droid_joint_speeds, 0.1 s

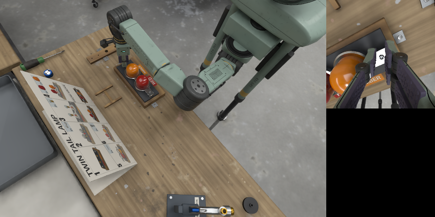R joints -9 109 78 101 69 98 -61, 572 -334 932, 0 0 -100, -55 -84 0, 13. Torso joints 578. Camera 917 151 1714, -37 -23 -90, -71 69 11

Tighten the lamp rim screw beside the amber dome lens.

[-0.09, 0.21, 0.11, 0.07, -0.19, -0.18, -1.45, 0.89, 0.000]
